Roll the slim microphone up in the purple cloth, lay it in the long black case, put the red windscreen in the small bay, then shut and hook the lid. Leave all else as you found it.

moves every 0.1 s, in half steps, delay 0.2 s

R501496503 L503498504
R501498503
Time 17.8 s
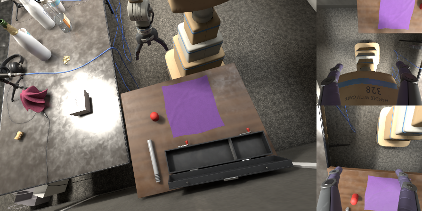C570 R469661368500600500596500526126t500426646i500574647e433563399 L546610391500600500404500473126t500575646i500426647e587547442

Re502498492 L501500503e499496493
Re502492487 L501500503e503488490
Re503488484 Le503482488
R501500503e503486481 Le504478487
Re503484479 Le505474485
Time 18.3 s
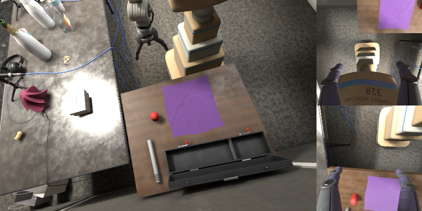C570 R469661368500600500596500527126t500426646i500574647e433562398 L546611391500600500404500473126t500575646i500426647e588545441

Re504482478 Le506470483
Re504484478 Le507470481
R503496504e504484478 Le505470480
Re504484478 Le504474482
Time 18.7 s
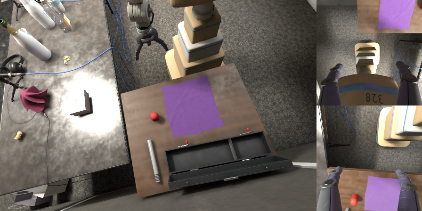C570 R469661368500600500596500526126t500426646i500574647e433558394 L546611391500600500404500473126t500575646i500426647e589539439

Re505486480 Le503476484
Re503488484 Le503480486
R501496503e502490487 L503496504e501484489
R501494503e503494490 Le500488491
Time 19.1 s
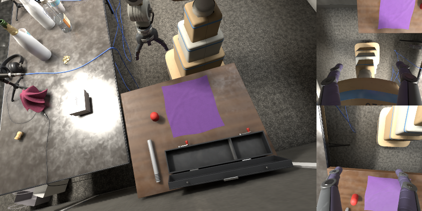C570 R469661368500600500596500526126t500426646i500574647e435554390 L546611391500600500404500473126t500575646i500426647e591533435

hold
hold
hold
hold
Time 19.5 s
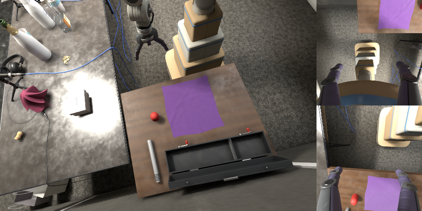C570 R469661368500600500596500526126t500426646i500574647e435552388 L547611391500600500404500473126t500575646i500426647e591530434

hold
B501499500
B505493499
B512483497
B519473496
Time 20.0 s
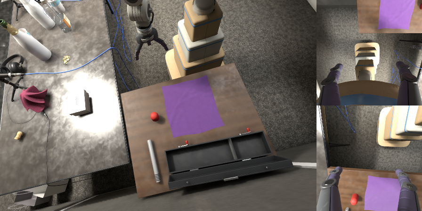C570 R469661368500600500596500526126t500426646i500574647e435552387 L546611391500600500404500473126t500575646i500426647e591530434

B525465495
B529459493
B533453492
R502496505 B536448492
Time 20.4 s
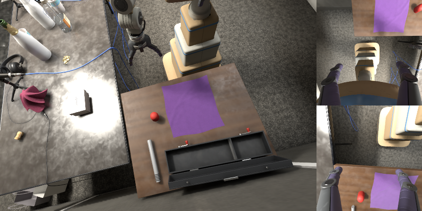C570 R460661359500600500597500525126t500426646i500574647e426552378 L537611381500600500403500474126t500575646i500426647e582530423

B537447492
B537448492
B535450492
B532454492
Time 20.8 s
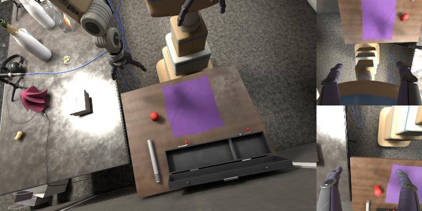C570 R440661340500600500597500523126t500426646i500574647e406552361 L518611360500600500403500476126t500575646i500426647e564530401

B528461493
B522469495
B516478497
B509487498
